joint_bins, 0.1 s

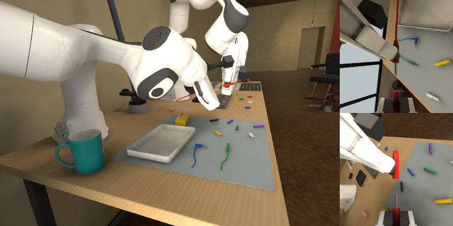R joints 97 -79 -111 152 -68 16 -168, 464 -156 167, 14 84 -53, 54 -51 -67, 8. L joints 43 22 -3 120 105 38 -34, 507 -100 177, 7 -84 -53, -24 50 -83, 8. Camera 685 -758 270, -52 81 -28, 85 52 -6

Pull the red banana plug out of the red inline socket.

124 137 129 129 125 128 133 1 130 129 130 127 126 123 143 0
